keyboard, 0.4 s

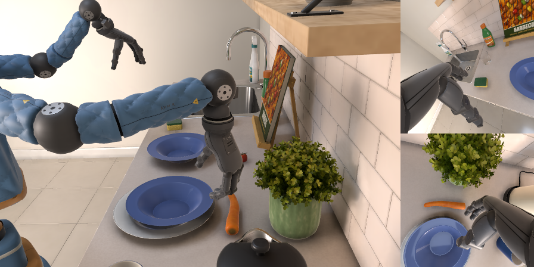R 3 401 698, -49 78 39, 61 63 -49, 58, tips 16 10 124, 27 84 125, 6 84 125, -16 84 121. L -279 247 1279, 0 100 0, -75 0 -66, 96, tips 17 13 122, 29 -106 123, 6 -107 125, -18 -107 121. Camera 558, -2 39 92, 100 6 0

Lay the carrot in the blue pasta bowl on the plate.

R> d20 f9 w20 k7 q9 l10
